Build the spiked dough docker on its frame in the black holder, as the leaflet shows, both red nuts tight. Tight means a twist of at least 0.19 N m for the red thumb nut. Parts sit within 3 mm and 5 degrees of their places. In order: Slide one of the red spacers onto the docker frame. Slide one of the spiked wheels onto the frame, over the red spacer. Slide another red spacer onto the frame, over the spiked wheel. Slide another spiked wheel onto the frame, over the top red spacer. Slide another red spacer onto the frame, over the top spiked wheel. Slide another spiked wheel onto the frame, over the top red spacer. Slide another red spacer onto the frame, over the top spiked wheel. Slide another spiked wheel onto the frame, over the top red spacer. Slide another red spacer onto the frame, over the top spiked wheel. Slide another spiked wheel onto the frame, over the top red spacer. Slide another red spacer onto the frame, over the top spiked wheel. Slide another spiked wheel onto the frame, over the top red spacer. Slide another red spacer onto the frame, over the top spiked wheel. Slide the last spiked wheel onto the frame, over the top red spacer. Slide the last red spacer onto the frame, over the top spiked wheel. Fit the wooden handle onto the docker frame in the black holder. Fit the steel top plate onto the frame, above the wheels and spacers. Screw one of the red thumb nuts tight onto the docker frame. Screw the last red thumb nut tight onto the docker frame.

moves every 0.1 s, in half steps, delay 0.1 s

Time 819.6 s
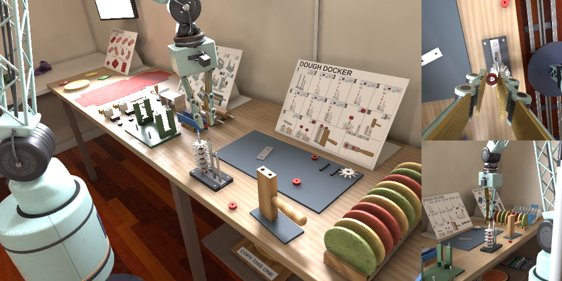C530 R479614480503600499407502462020e389453461

R481512507
R493508503
hold
hold
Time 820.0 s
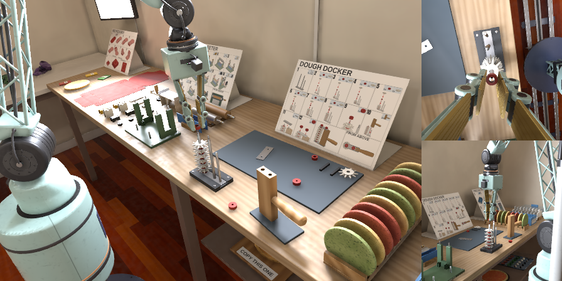C530 R474617482500600500407500462020e388453461

R500510500
R499520502
R499530502
R500534500
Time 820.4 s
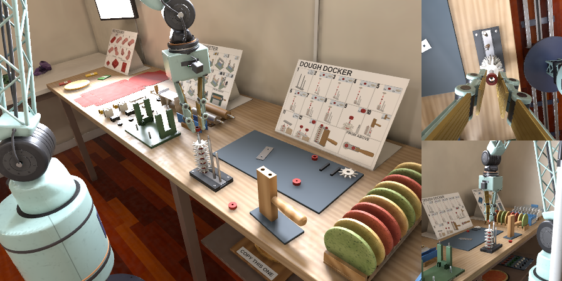C530 R474619482500600500407500462020e390454462

R500542500
R500544500
R500536500499500497500
R500522500499500497514
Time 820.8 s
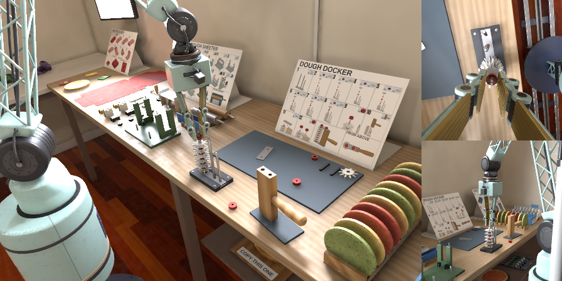C530 R474627482500600500407500462020e397456463

R497510501
hold
hold
hold
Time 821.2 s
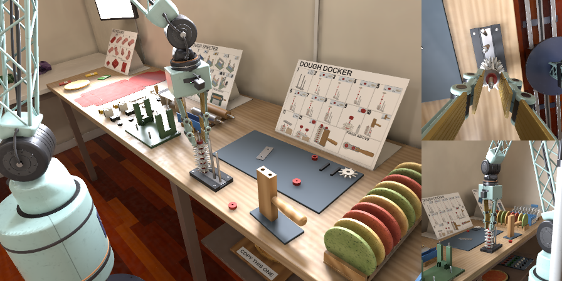C530 R474630482501600500407500462034e398456464

hold
R503476499500500500536
R508452498
R525432495500498500500
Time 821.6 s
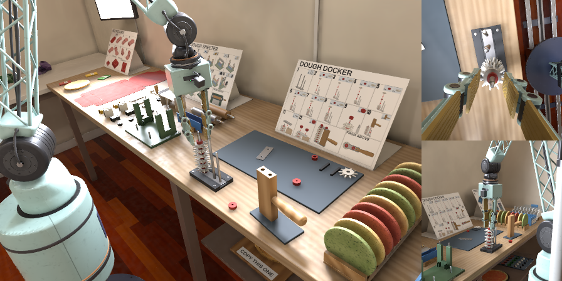C530 R474627482501600500407501462050e397456464

R550430493499496502500
R575444488501496503500
R593468483501496503500
R606492482499496502500
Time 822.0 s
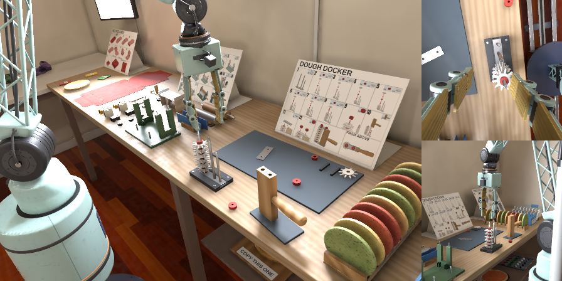C530 R486614480501600500408501460070e394455461

R606506482498496499500
R606520482499496497500
R607528480499496497500
R606534482498496496500
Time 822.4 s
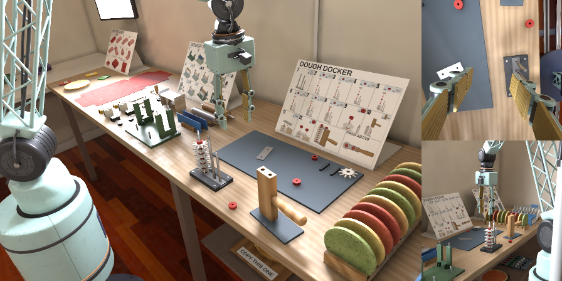C530 R508615476499600501410499457070e412461461

R602538481498496496500
R600540483499496494500
R603544482499496494500
R599546482501496496500
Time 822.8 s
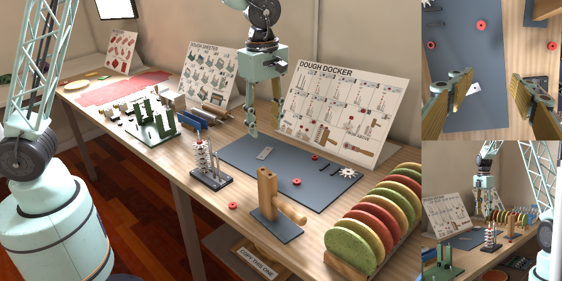C530 R530623472498600500411498454070e432471461

R598548484501496496500
R599550482499496494500
R598550484499496494500
R596552482499496494500
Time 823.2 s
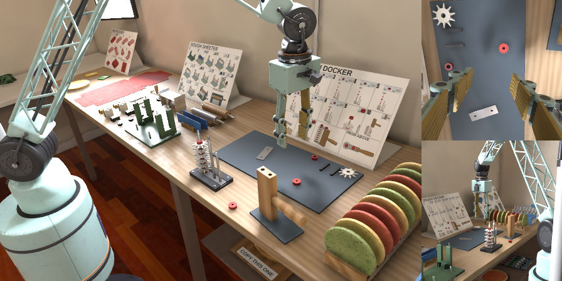C530 R550632468498600500413498452070e450484460

R596554482500496493500
R595556484500496493500
R595556484501496496500
R592556485501496496500
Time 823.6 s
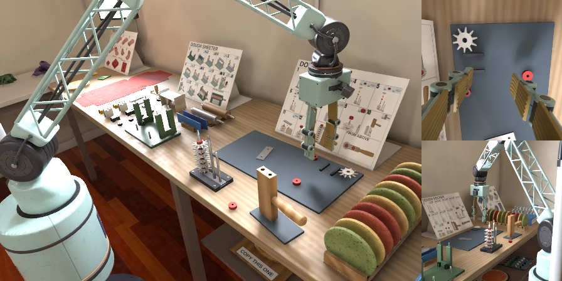C530 R570643464498600500414498449070e467499459

R585552485
R568542488500498493500
R550532493
R532520495
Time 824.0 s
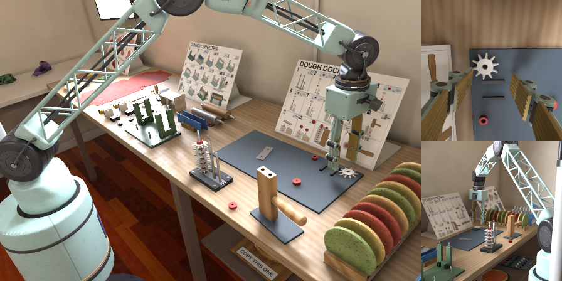C530 R587653461498600500415498447070e481516457

R519512496
R508506498
hold
hold
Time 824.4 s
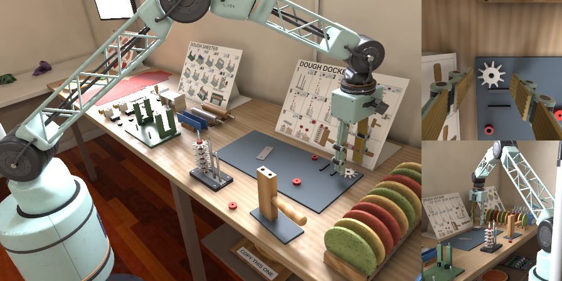C530 R590654460500600500415500447070e484520456

hold
R500518500
R500534500
R500536500
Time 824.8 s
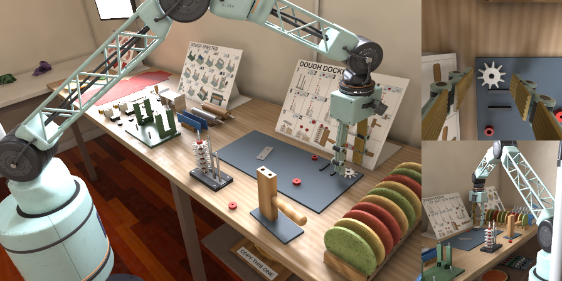C530 R590657460500600500415500447070e484520457

R500522500
R500510500
hold
hold
